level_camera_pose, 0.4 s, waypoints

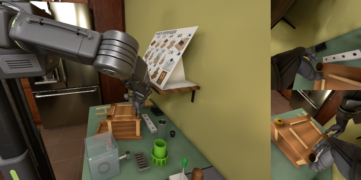R 3 380 640, 2 100 -9, -18 9 98, 38, tips 13 14 104, 20 64 106, 6 65 105, -8 33 56, -18 33 50. L 1 380 797, -6 100 -6, -71 -9 -70, 38, tips 13 -14 105, 20 -64 105, 5 -64 105, -9 -34 55, -18 -32 50. Base. Camera 549, -1 36 93, 100 2 0
R501595410502600491482509598038t500500500i500500500m500500500r500500500l500500500 L500595449494600494429491430038t500500500i500500500m500500500r500500500l500500500 B500500500

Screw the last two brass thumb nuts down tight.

R501598410502600491482509598007t500508500i500489499m500489500l501500499 L500598449494600494429491430021t500487498i499509499m500509499r500500499l501500499
